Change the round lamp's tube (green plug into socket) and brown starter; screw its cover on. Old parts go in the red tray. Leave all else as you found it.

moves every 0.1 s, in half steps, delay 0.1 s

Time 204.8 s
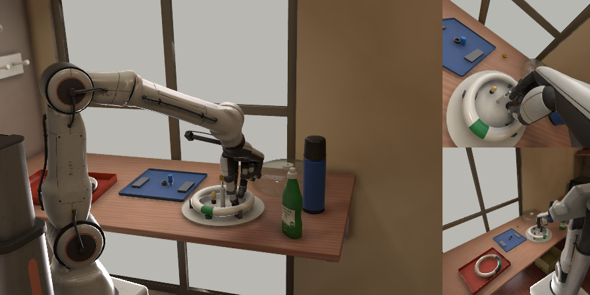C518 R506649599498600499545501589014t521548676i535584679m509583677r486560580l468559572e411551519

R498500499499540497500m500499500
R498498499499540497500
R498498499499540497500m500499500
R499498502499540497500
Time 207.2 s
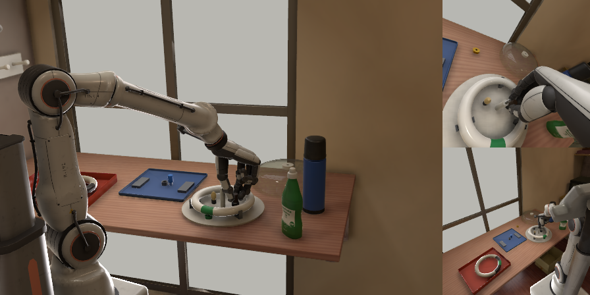C518 R506649599500600499574501567006t521552676i534581679m509579677r486557587l470557578e407551517

R498498499502460501500r500501496l500501497
R498498499502460501500
R500498500502458501500r500501496l500501497
R500496500502450501500
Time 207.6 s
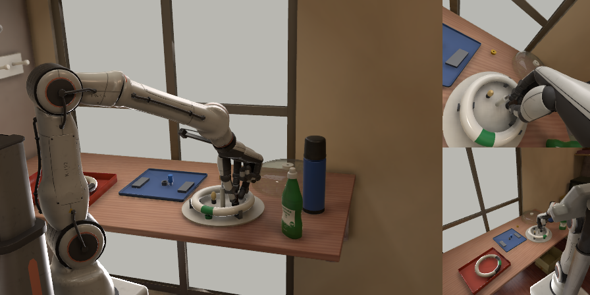C518 R507649599500600499550501586006t520552676i534581679m508579677r486558583l470558575e411551519

R500496500502444501500
R500496500502436501500t504520493r499502498l500501499
R500496500501428503500
R501496498501428503500
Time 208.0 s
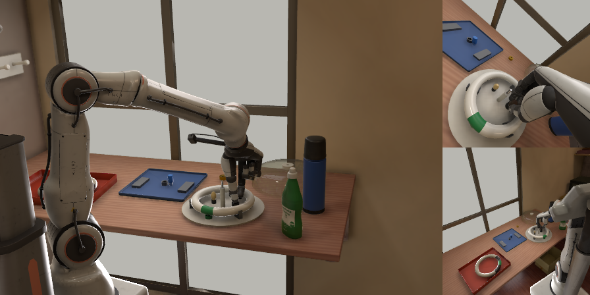C518 R507649599501600500508500600006t520552676i534581679m508579677r486559580l469559573e423552525

R501496498501454503500
hold
hold
R498498499500500500500
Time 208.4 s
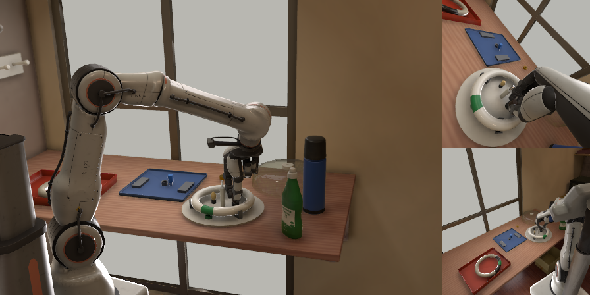C518 R507649599500600500480500598006t521552676i534581679m508579677r486560580l469560573e429554527

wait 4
R498496499t501511497i499493497m500496498
R498496499500502500500t500501500i500499500m500499500
Rt500499500i500501500m500501500
R497496497500508500500t500499500i499502500m500502500
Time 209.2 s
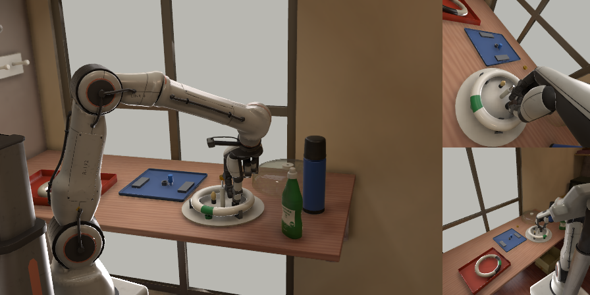C518 R507649599500600500481500598009t521551677i535582679m509580678r486560580l469560573e429554527

R496496498500536500500t500498499m500502499
R496498498498564499500t500498500i500502500m500502500
R496498498498570499500t500497500i500503500m500503500
R498498499499564497500m500503500r501500500l499500500
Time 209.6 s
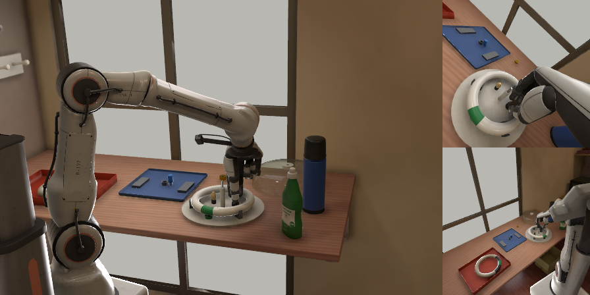C518 R507649599499600499519501598014t521548677i534585679m509583678r486560580l469560573e418552523

R498500499499558497500t501500500
R498500499499552497500t501500500i500501500r501499502l500499502
R499500497499546497500i500500499r500496505l502497506
R498498499499542497500r499498508l501498504
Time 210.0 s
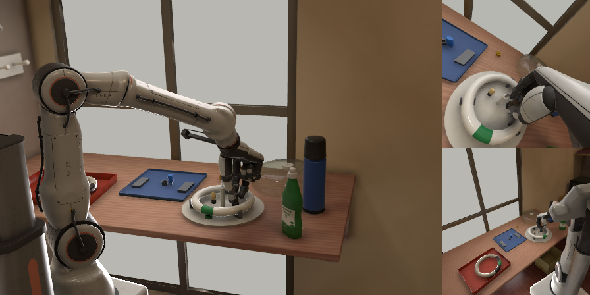C518 R506649599498600500555501583017t521548677i534586679m509585677r487558582l468558575e410551519

R498498499499540497500i500499499r499499506l501498507
R500500500497540497500r500500504l500500504
R500500500497540497500r500500503l500501504
R500498500499538497500r500500503l501500502
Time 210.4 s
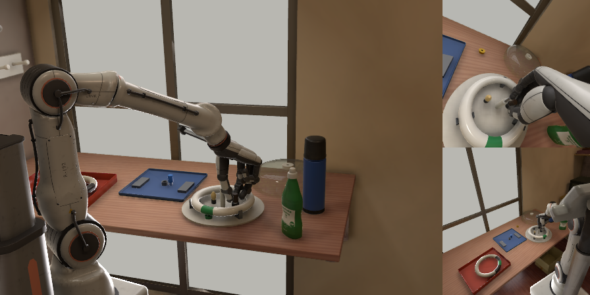C518 R506649599499600500578501563016t521548677i534586678m509585677r486557589l469557581e406551516

R500498500499540497500r500500503l501500502
R500498500498538499500r500500503l501499501
R502498501496524498500r500500503l501499501
hold
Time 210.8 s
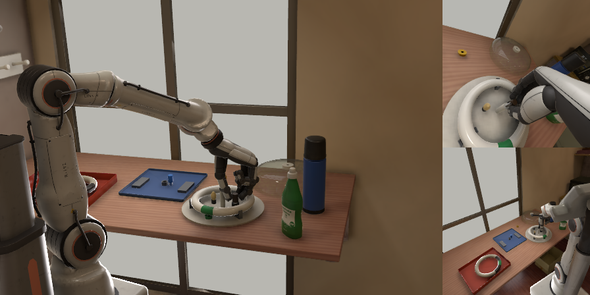C518 R506649600499600500591501541016t521548677i534586678m509585677r486557593l470556583e406551515

Rl500499501
hold
Rt500502500i500499500m500499500
Rt500505500i500496500m500496500
hold
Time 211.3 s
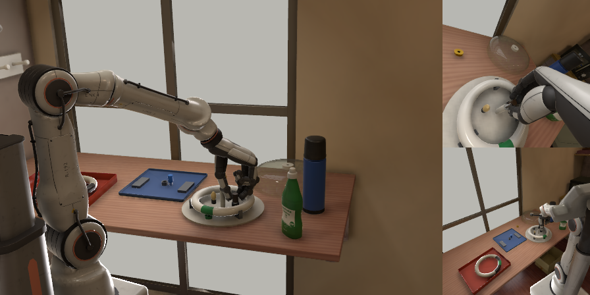C518 R506649600499600499591501541013t521549677i534584678m509584677r486557594l469555584e406551516

Rt500499500i500496500m500496500
R501500498503498499500t500499500i500501500m500496501
Rm500496501
R498500499500496500500m500495500
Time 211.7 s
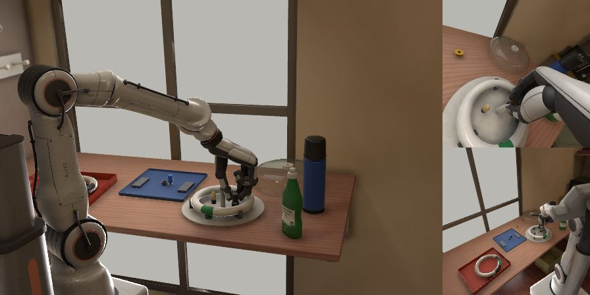C518 R506649599500600500591500542011t521548677i534584678m509578678r486557594l469555584e406551515

R498500499499484502500t500502499i499500500m500499499
R498500499499470502500t501508498i499497499m500497498r500501498l501500499
R498500499502462501500t501512496i499494498m500495497r500500496l501501496
R498498499502460501500t501514496i499492498m500494497r500500496
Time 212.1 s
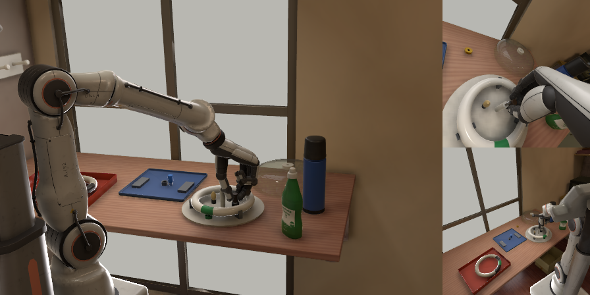C518 R506649599499600499581501559008t522552676i533584678m509577678r486557592l470556583e406551516

R498498499502460501500t501514496i499492498m500493497r500500496l501501496
R500498500502460501500t501516495i498491497m500492496r500500496l501501497
R498498499502460501500t501517494i498490496m499491495r500500496l501501497
R498498499503460503500m499491496r500501496l500501497
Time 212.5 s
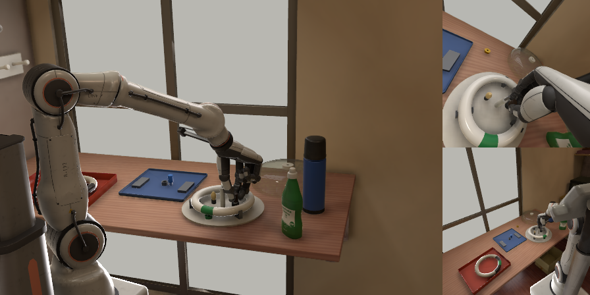C518 R507649599500600499560501580006t522553676i534583678m509577677r486557587l470557578e408551518

R498496499503456503500t501518494r500501496l500501497
R498496499502450501500t501517494r499501496l500501497
R497496501502444501500
R500496500501438503500i498490497r499501497l500501497
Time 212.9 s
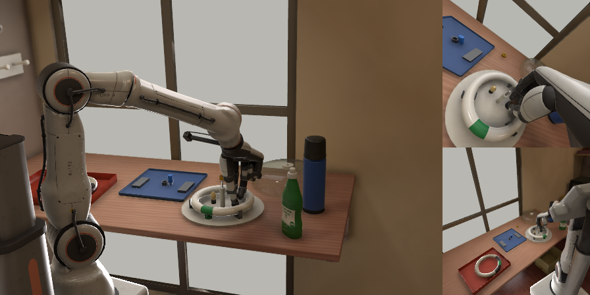C518 R507649599500600499527501596006t522553676i534583678m508576678r486558582l470558574e416552522

R500494500503428503500
R501494498503428503500
R501494498501454503500r500502499
hold
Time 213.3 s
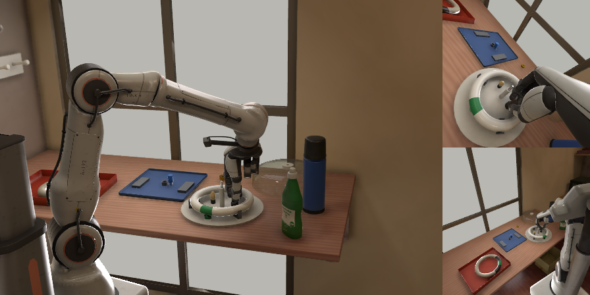C518 R507649599500600500481500598006t523553676i534583678m508576678r486559580l469559572e429554527

hold
R498498499500500500500
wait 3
Rt499517494i498489496r499501499
Rt499510497i499494498m500496498r500501500
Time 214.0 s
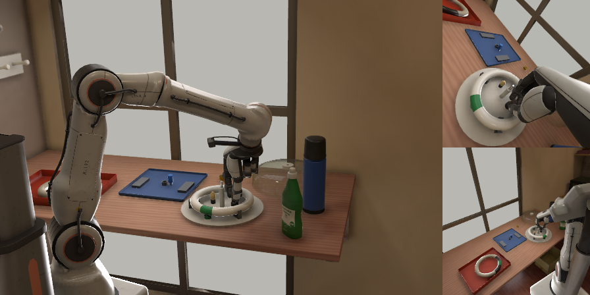C518 R507649599499600500480500598006t522553676i533583678m508576678r486560580l469559572e429554527

R499496497500502500500t500501500i500499500m500499500r500499500
Rt500499500i500501500m500501500r500499500
R496496498t500499500i500502500m500501500
R496498498500516500500t500498499m500502499
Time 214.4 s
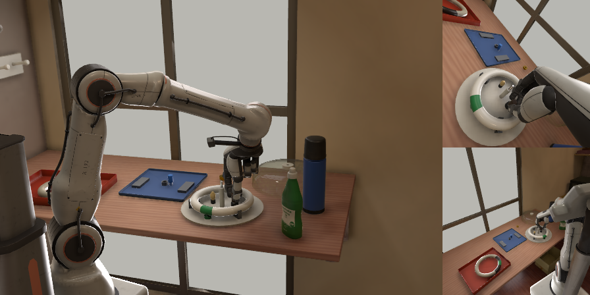C518 R507649599499600500481500598009t522551676i534585678m508578678r486559580l469559572e429554527

R494498500498548499500t500498500i500502500m500502500r501501500l499500500
R494498500498570499500t500498500m500502500
R496498500499570497500t500499500m500502500
R496500498499562497500t500501500i500499500
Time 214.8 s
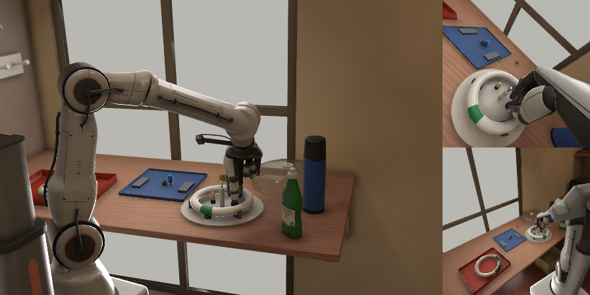C518 R506649599498600499518501598013t522549676i534587678m508580678r487560580l468559572e417552522

R496500498499556497500t500501500i500498500r499500500l501500500
R498498499499550497500
R498498499499544497500m500499499
R498500499499540497500
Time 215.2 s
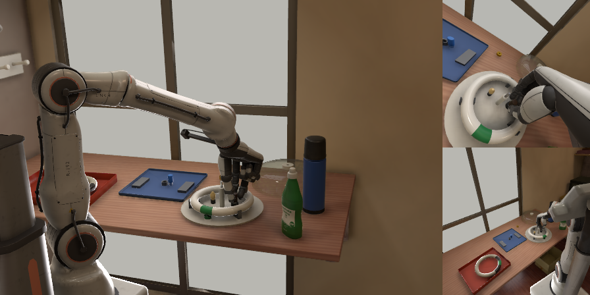C518 R506649599498600500555501584013t522550676i534585678m508582678r486560580l468559572e409551518

R498500499499540497500m500499500
R500498500499540497500
R500500500497540497500
R500500500497540497500
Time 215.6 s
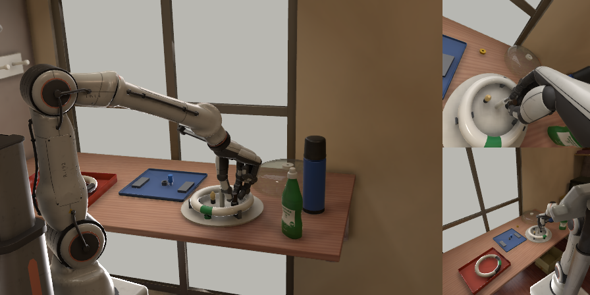C518 R506649599498600500577501564012t522550676i534585678m508581678r486560580l468559572e406551516

R499498502499540497500
R500498500499532497500
R500498500498518499500
Rt501500500
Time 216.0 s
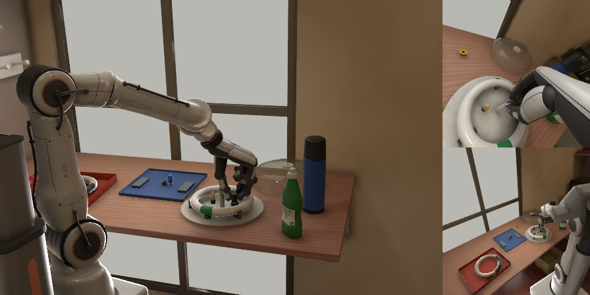C518 R506649599499600500591500542012t522549676i534585678m508580678r486560580l468559572e406551515

hold
hold
Rt499499500i500494499m501496500r500497514l502496513
R500500500500498500500
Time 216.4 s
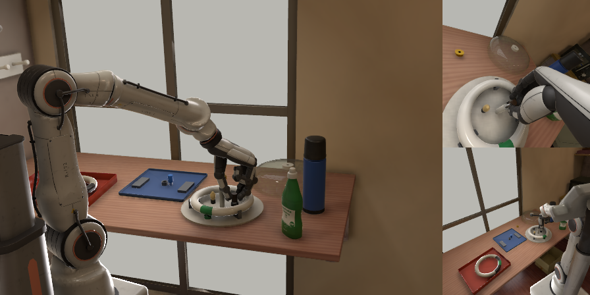C518 R506649600499600500591501541012t522549676i534584678m509580678r486559583l469557575e406551515

Ri500494500m500495500
Rt500504499i499499499m500499499l500500502
R498500499500498500500t501512497i498496498m499496497r500501497l500501497
R496500498500496500500t502519495i498493497m499493496r500500496l501500496
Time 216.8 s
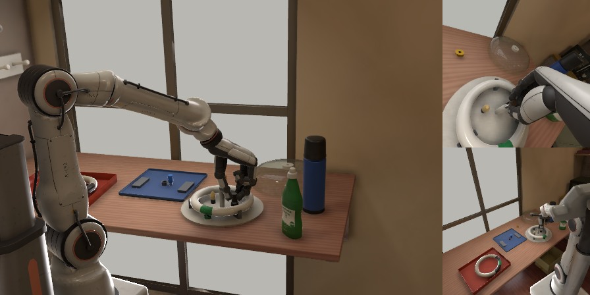C518 R506649600499600500591501542009t521549676i534582678m509577677r486557593l470555584e406551515

R499498497500484500500t502518494i498491497m499492496r500500496l501501496
R499498497500468500500t501511497i499493498m500495498r500500496l501501496
R500500500502462501500t500511497i499492497m500495498r500500496
R500500500502462501500t500513496i498490497m500494498r499501496l500501497
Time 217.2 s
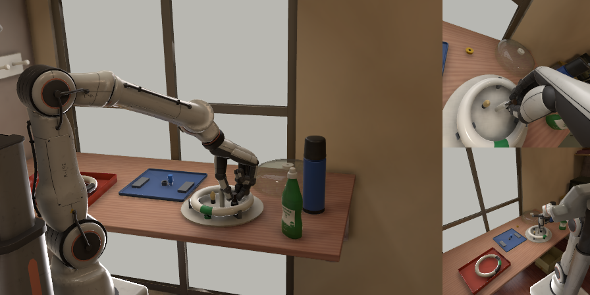C518 R506649600500600499581501559006t522551676i534582678m508576677r486557587l470557579e406551515

R499498497502460501500t501516495m500493497r499501496l500501497
R499498497502460501500t501517494i498490496r500501496l500501497
R498500499502460501500t501517494i498488496m500492496r500501496l500501497
R498498499501460503500r500501497l500501497
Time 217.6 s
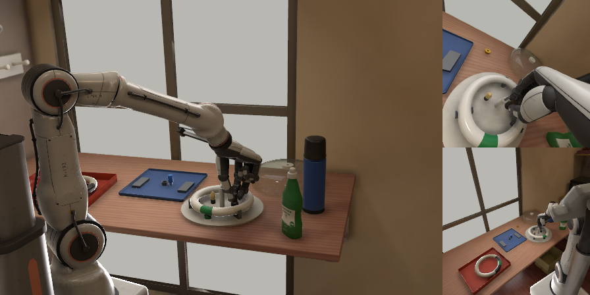C518 R506649599501600499560500580006t522552676i534582678m509576677r486558582l470558575e408551517

R498498499503458503500
R498498499503450503500r499502498l500501498
R498498499502442501500
R498496499502438501500
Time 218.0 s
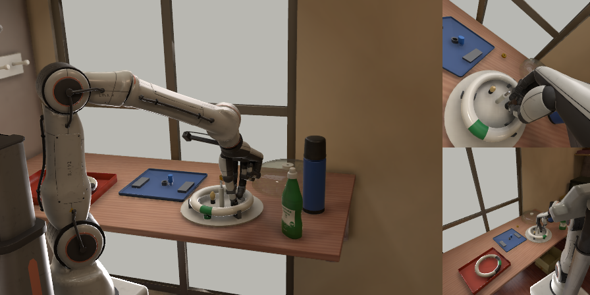C518 R506649599501600500527500596006t522552676i534581678m509576677r486560580l469559572e415551521

R499496497501430503500
R501496498501428503500
R501496498501454503500
R501496498501484503500
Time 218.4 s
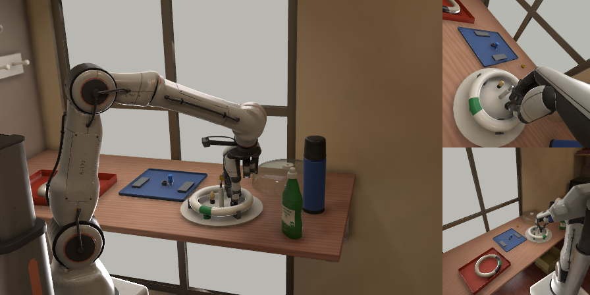C518 R506649599500600501481500598006t522552676i534581678m509576677r485560579l469559572e428554527

hold
hold
R498498499500500500500
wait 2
Rt499517495r500501500
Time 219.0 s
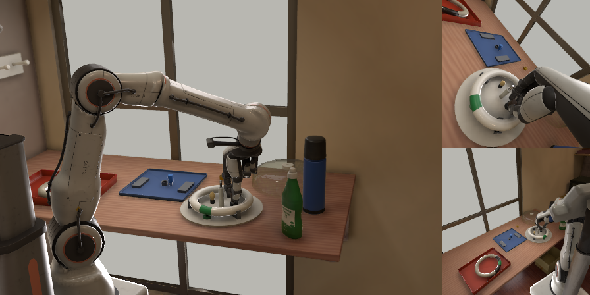C518 R506649599500600501480499598006t522552676i534581678m509576677r485560579l469559572e429554527

Rt499515495i498490496m499494497
Rt500506498i499496499m500497499
R499496497t501500500i500501500m500501500r500499500
R499496497500502500500t500499500
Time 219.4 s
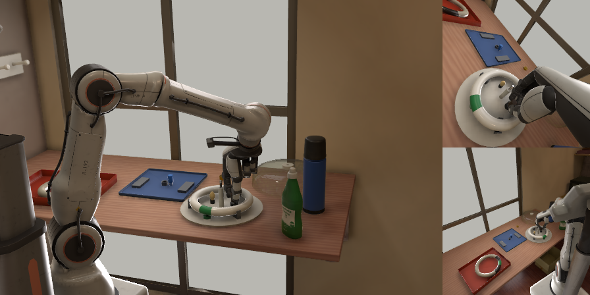C518 R506649599500600501480499598008t522551676i535582679m509577678r486561580l469559572e429554527

R496496498500504500500t500498500i500502500m500502500
R496498500498528499500t500498500i500502500
R496498500497560501500t500498500m500502500
R494498498498572499500m500503500l499500500
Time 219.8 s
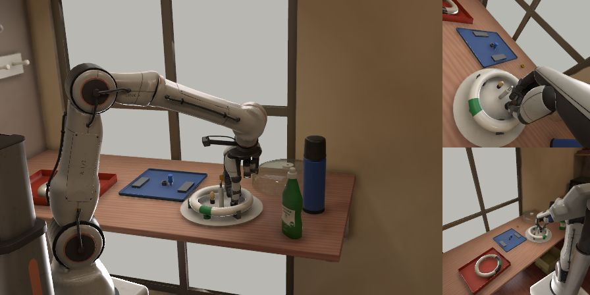C518 R506649599499600500503500600012t522548676i535585679m509579678r486560580l469559572e423552524

R496498498499566497500
R496500498499560497500m500501499
R496500498499554497500t500502500
R498500499499546497500l501500500
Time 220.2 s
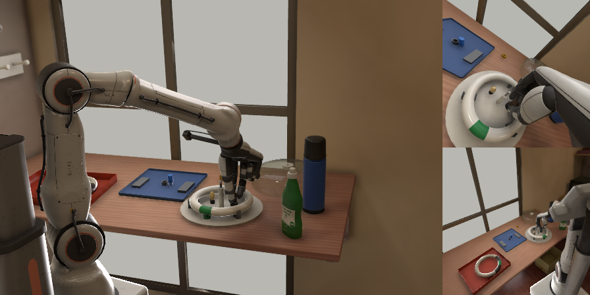C518 R505649599498600500547501588014t522548676i535585679m509582677r486560579l467559572e411551519

R500500500499542497500
R498500499499540497500m500498500
R498498499497540497500
R498498499497540497500
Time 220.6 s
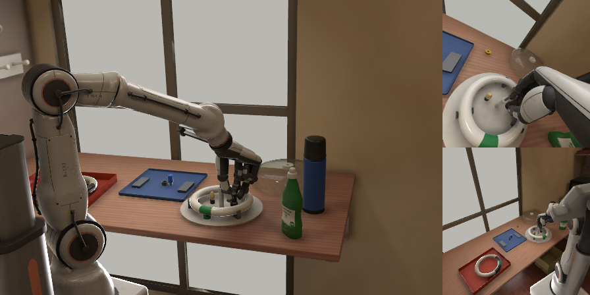C518 R505649599499600500572501570013t522549676i535585679m509582678r486560580l468559572e406551516

R499498502499538497500
R499498502499538497500
R500500500498538499500m500498499
R500498500498528499500
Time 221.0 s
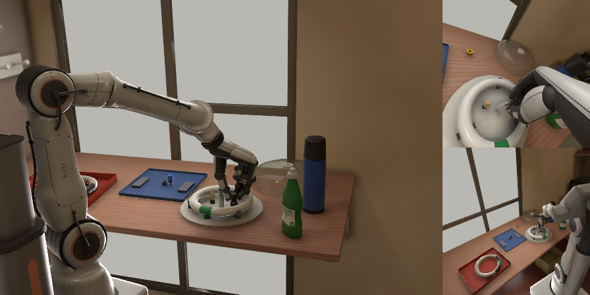C518 R505649600499600501589501546013t522549676i535585679m509581678r486560580l468559572e405551515

Rt501500499
R500500500
R501500498498500499500
hold
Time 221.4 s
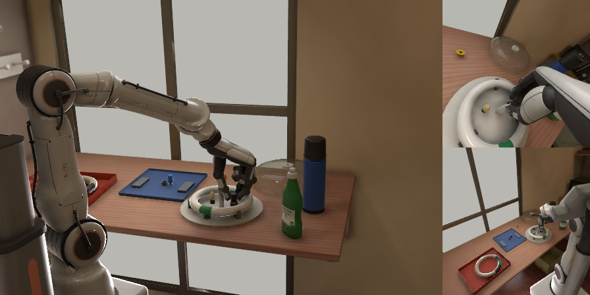C518 R505649600499600500591501541013t522548676i535585679m509580677r486560580l468559572e406551515

Rt501501500
Rt500497501i499497500m500500501r500499503l501499503
Rt499497501i499493500m500496501r500497514l502496513
hold
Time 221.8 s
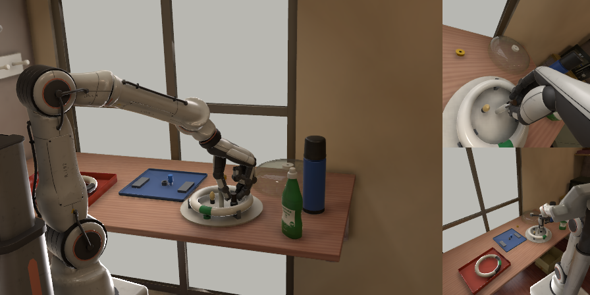C518 R505649600499600500591501541013t522547676i534583679m509580678r486558585l469557577e406551515

R500500500500498500500i500495499m499500500
Rt500508498i499495498m499497498r500501501l501500501
Rt501515496i498492497m499494497r500500496l501501496
R498500499500498500500t502520494i497490496m500491496
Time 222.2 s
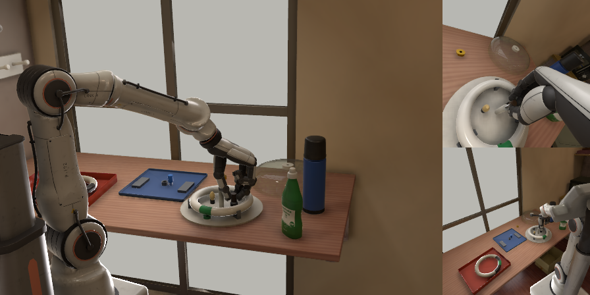C518 R505649600499600500591501542008t522549676i534580678m508577677r486557592l470556583e406551515

R498498499500488500500t501514496i498491496m500494497r500500496l501501496
R498498499502474501500t501512497i498491497m500495498r500500496l501501496
R498498499502464501500r500501496
R499498497502460501500t501514496i498490497m500494497r500501496l500501497
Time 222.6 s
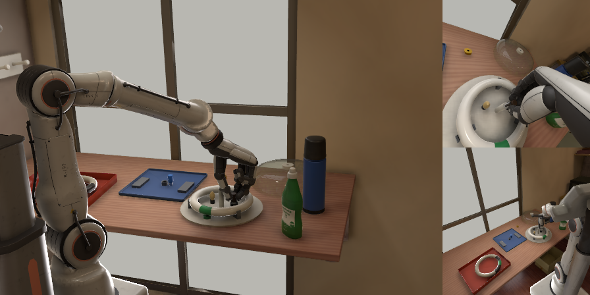C518 R505649600500600500582501557007t522550676i534580679m509576677r486557586l470557578e405551515

R499500497502460501500t502517494i498488495m499492496r500501496l500501497
R498500499501460503500r500501496l500501497
R498498499501460503500t501517494i497487495m499491496l500501497
R498498499502460501500t501517495r499501497
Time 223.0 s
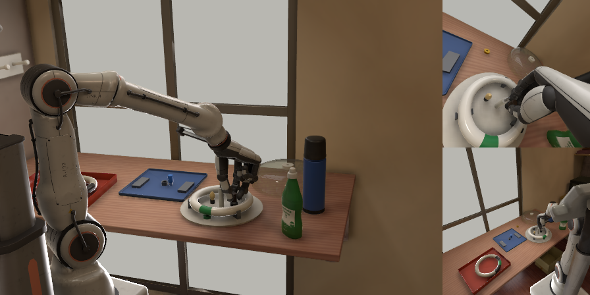C518 R506649599500600499562501579006t522551676i535580678m508576677r486558582l470558574e407551517

R498498499504458502500
R498498499503452503500i497487496r499502499l500501499
R498498499501446503500
R498496499501440503500
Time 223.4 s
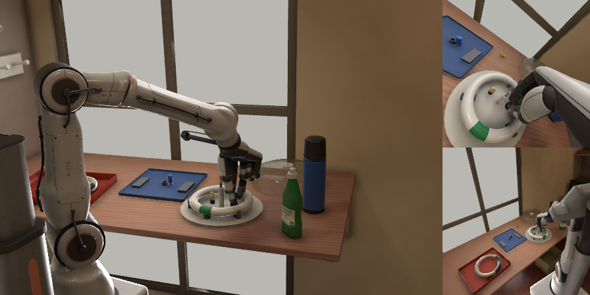C518 R506649599500600499530500595005t521551676i534580679m508576677r486560580l469560573e414551521

R501496498503432503500
R501496498503424503500
R501496498501444503500
hold
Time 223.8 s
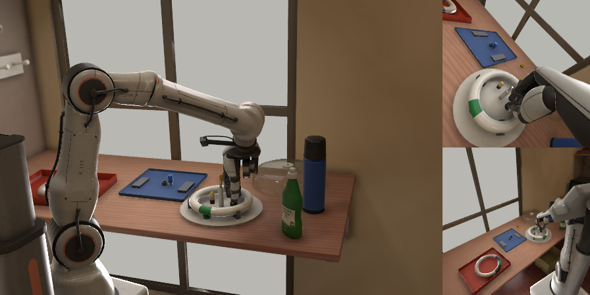C518 R506649599500600500482500598005t521551676i534579679m508576677r485560580l469560573e427553527

R501496498500496500500
R501496498500500500500
Rt502516495i497489496m500493497r500501499
Rt501507498i499495498m500497498
R499496497t500499500i500501500m499500500r500499500
R499498497500502500500m500501500r500499500
R496498498500504500500t500498500i500501500m500501500
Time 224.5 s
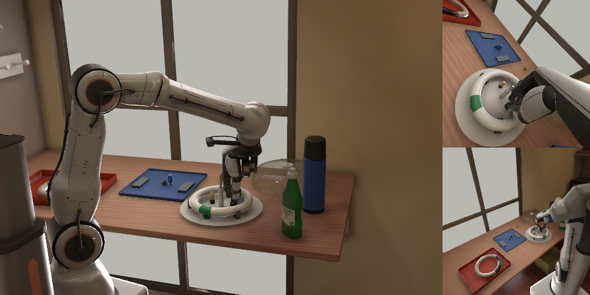C518 R506649599500600500481500598008t522550676i535581679m508577678r486560580l469560572e428554527

R496498498500526500500t500498500i500501500m500502500
R496500498498558499500t500496500i499503500m500503500
R496500498498570499500t500498500i499503499m500504499
R496498498499566497500t500500499
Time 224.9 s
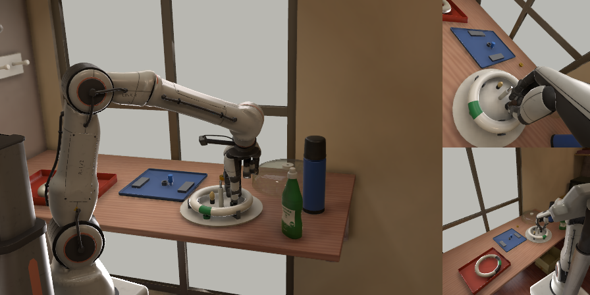C518 R506649599499600500509501600014t521546676i534584679m508580678r486560580l469560572e419552523

R498498499499560497500t500502500i500501500
R498500499499554497500i500502500m500503500r500500504l500499502
R497500501499548497500i500501500m501503501r500499505l501497507
R497500501499542497500r500498510l500498504
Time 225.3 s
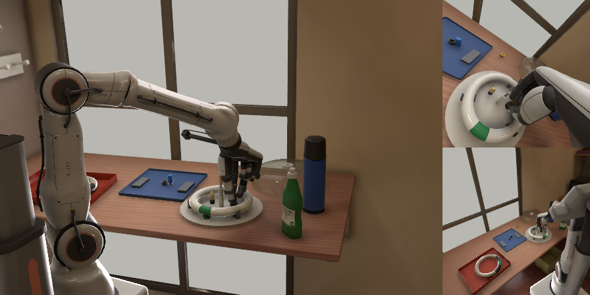C518 R505649599498600500550501587016t522548676i534586678m508583677r486559582l469559574e409551518

R498500499499540497500l501498507
R498500499497540497500i500499500m500501500r500499506l501499506
R498498499497540497500r500500503l501499505
R499498502499540497500r500500503
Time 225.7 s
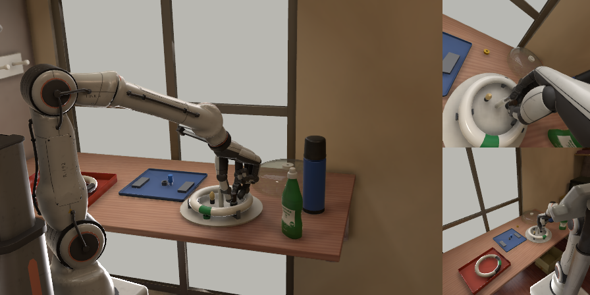C518 R505649599499600500574501568016t521548676i534586678m509585678r486557591l469556583e405551515

R499498502499540497500l501500501
R500500500498540499500
R500500500498528499500l500500501
R500500500498512499500
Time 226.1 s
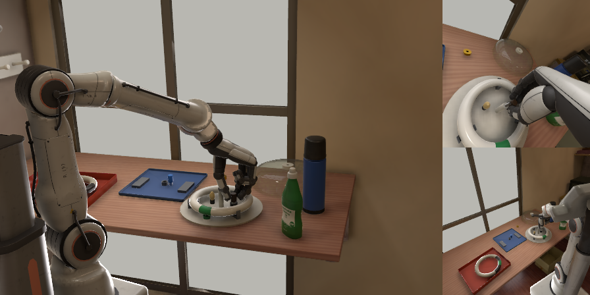C518 R505648600499600501590501543016t521548676i534585678m509585678r486557594l470556584e405551515

hold
hold
Rt500502500i500496500m500497500
Rt500504500i500494500m500495500
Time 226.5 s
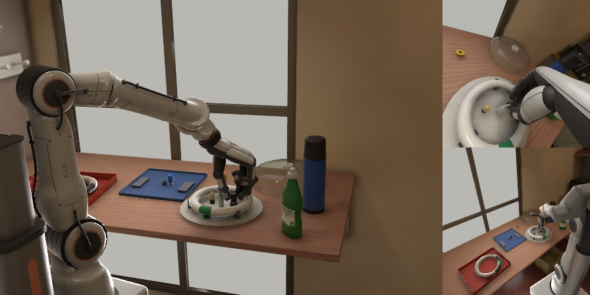C518 R505649600499600500591501541016t521548676i534585678m509585678r486557594l469556585e406551515

R501500498500498500500i500494499
Rt500499500m500495500
Ri499499499m500495500
R498500499500496500500m500495500
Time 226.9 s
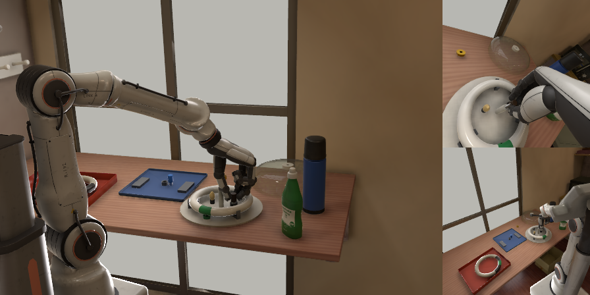C518 R505649600499600500591501542010t522548677i534581678m509580678r486557594l469556585e406551515

R498500499500482500500t500505499i499498499m500499499
R498498499500468500500t501512497i499494498m500496497r500500497l501500497
R498498499502462501500t501519495i498490497m500493496r500500496l501501496
R499498497502460501500t501519494i498489497m499491496r500500496
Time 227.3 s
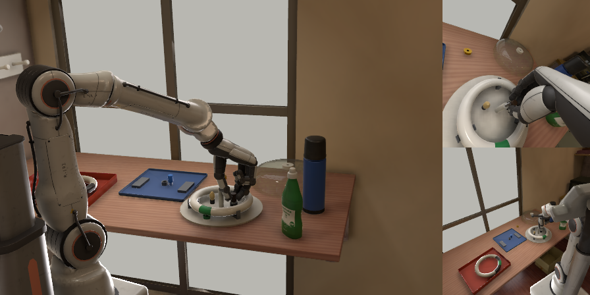C518 R505649599500600499583501556008t522550676i534581678m509578678r486557592l470556583e405551515

R501498498502460501500i498488496r500500496l501501496
R500498500502460501500r500500496
R500496500502460501500r500501496l500501497
R498496499502460501500r500501496l500501497
